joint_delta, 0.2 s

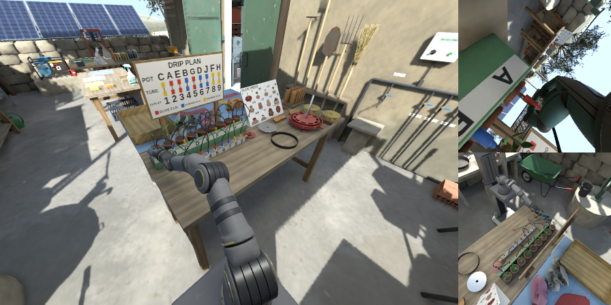R joints 18 61 26 64 -21 -25 -90, 792 -30 977, 86 -50 -12, 50 87 0, 3, tips 15 28 90, 15 48 91, 5 38 52. Torso joints 523. Base. Head -39 39. Camera 7 105 1506, 60 -48 -63, -63 -78 0

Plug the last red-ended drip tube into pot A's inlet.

R500500500500500500500497t500507497i501493497m500500500 B500500500
